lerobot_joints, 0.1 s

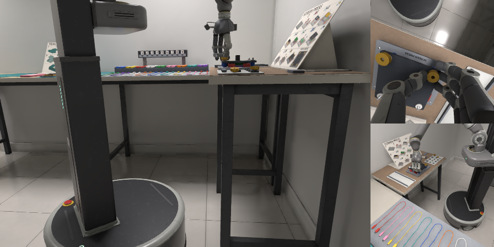R joints 18 41 23 104 -36 46 -64, 602 0 914, 0 0 -100, 34 94 0, 24, tips 0 -23 175, 30 14 176, 0 24 179, -30 16 176. Torso joints 815. Base. Camera -254 -997 909, 51 82 -26, 85 -53 -2
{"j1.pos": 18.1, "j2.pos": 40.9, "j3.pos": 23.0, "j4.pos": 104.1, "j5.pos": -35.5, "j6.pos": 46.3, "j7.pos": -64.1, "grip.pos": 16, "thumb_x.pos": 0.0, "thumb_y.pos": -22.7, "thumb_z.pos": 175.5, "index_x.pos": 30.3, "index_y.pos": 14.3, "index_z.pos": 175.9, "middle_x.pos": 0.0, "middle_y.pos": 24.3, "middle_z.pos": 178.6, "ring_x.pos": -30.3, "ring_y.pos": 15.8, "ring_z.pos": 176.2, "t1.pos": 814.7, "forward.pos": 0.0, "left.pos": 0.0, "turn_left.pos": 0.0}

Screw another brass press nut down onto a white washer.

{"j1.pos": 13.3, "j2.pos": 39.8, "j3.pos": 17.0, "j4.pos": 103.9, "j5.pos": -29.0, "j6.pos": 45.2, "j7.pos": -40.9, "grip.pos": 6, "thumb_x.pos": 0.0, "thumb_y.pos": -12.6, "thumb_z.pos": 172.3, "index_x.pos": 30.3, "index_y.pos": 14.9, "index_z.pos": 176.1, "middle_x.pos": 0.0, "middle_y.pos": 13.3, "middle_z.pos": 175.6, "ring_x.pos": -30.3, "ring_y.pos": 16.8, "ring_z.pos": 176.2, "t1.pos": 814.6, "forward.pos": 0.2, "left.pos": 0.0, "turn_left.pos": 0.0}
